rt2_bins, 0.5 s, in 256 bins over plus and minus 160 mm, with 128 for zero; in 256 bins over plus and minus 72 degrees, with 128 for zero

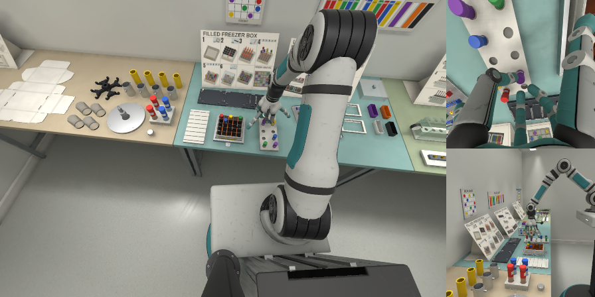R 568 -63 77, 0 1 -100, 96 27 1, 27, tips 0 -21 146, 110 -36 131, 13 17 147, -12 17 146, -112 -36 129. Base. Camera 6 183 855, 45 -2 -89, -5 -100 0

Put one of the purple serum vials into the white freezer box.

0 128 128 121 128 128 128 214 128 128 128 127 128 129 128 128 128 128 128 128 128 128 128 128 128 128
